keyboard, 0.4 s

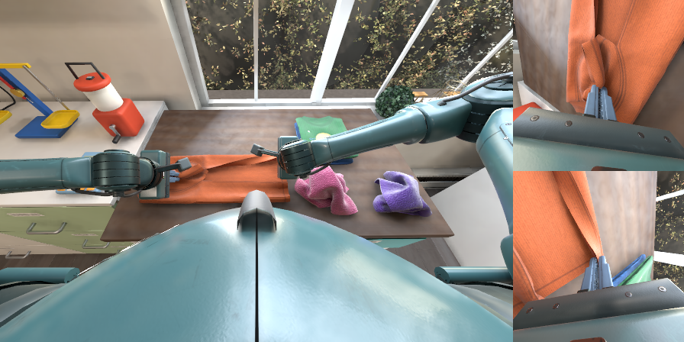R 81 428 358, -2 77 64, 0 -64 77, 4. L -241 418 278, -1 86 51, 2 51 -86, 4. Base. Head 0 54. Camera 1237, 0 81 58, 100 0 0

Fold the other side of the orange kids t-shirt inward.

R> s2 x4 L> r1 s5 x3
